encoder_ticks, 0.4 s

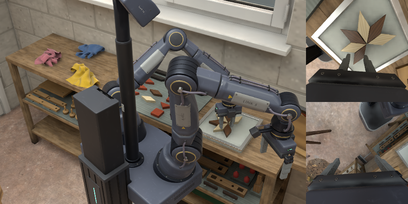R joints 47 -18 -5 108 -14 74 -24, 180 -473 301, -1 0 -100, 44 90 0, 110. L joints -24 64 16 81 -39 55 -61, 462 -91 59, -1 0 -100, 85 -52 -1, 41. Torso joints 491. Base. Camera -657 -836 1174, 53 60 -60, 73 -68 -3
2588,1844,1988,3277,1885,2894,1769,110,1770,2780,2227,2965,1608,2674,1359,41,491,0,0,2048

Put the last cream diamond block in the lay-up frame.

2588,1844,1988,3277,1885,2894,1769,110,1854,2615,2171,3173,1626,2586,1473,46,491,0,0,2048
